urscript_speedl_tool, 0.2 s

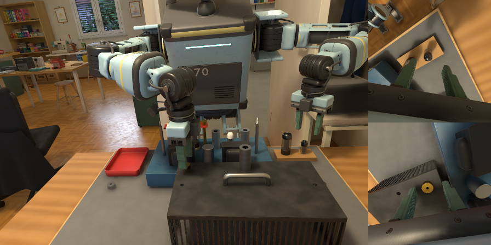R -28 352 543, 0 100 0, 26 0 97, 50. L 383 383 716, 0 100 0, 62 0 -78, 50. Base. Camera 691, -4 41 91, 100 9 0

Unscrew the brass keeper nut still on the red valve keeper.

speedl(in_tool([-0.004, 0.100, -0.096, 0.00, 0.00, 0.83]), a=5) # right
rq_move(140) # right
speedl(in_tool([0.000, 0.000, 0.000, 0.00, 0.00, 0.00]), a=5) # left
rq_move(139) # left
set_base([0.000, 0.000, 0.00])
